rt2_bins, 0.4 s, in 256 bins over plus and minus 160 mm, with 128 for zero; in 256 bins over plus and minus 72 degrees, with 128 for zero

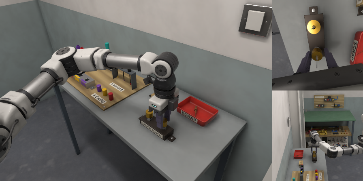R 723 -173 60, 0 0 -100, 99 14 0, 37. Base. Camera 314 -517 566, 53 63 -57, 74 -67 -5

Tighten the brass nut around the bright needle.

0 128 128 128 129 128 213 170 128 128 128
